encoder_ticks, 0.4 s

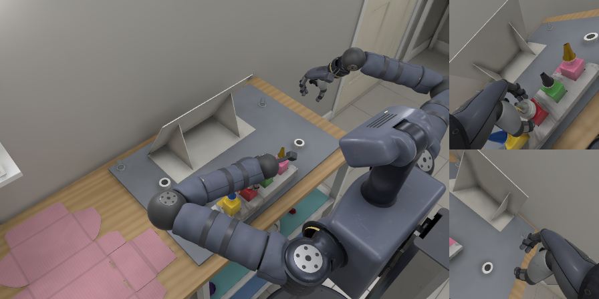R joints 128 80 -111 117 83 -70 34, 490 -351 1112, 1 0 -100, 100 10 1, 40, tips 14 19 124, 24 74 125, 6 74 125, -10 40 66, -21 39 59. L joints 98 29 -101 130 54 -78 92, 423 19 988, -1 -1 -100, -96 27 1, 46, tips 15 -16 124, 24 -77 126, 7 -77 126, -10 -40 66, -21 -39 60. Torso joints 698. Base. Camera -85 600 1985, 50 -45 -74, -67 -74 1
3499,2956,790,3384,2996,1252,2431,40,14,19,124,24,74,125,6,74,125,-10,40,66,-21,39,59,3162,2380,900,3531,2659,1159,3096,46,15,-16,124,24,-77,126,7,-77,126,-10,-40,66,-21,-39,60,698,0,0,2048

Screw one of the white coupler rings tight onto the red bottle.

3500,2956,790,3385,2996,1251,2432,39,15,19,124,24,74,125,6,74,125,-10,40,66,-21,39,60,3210,2169,872,3391,2881,874,3653,47,15,-16,124,24,-77,126,7,-77,126,-10,-40,66,-21,-39,60,698,0,0,2048
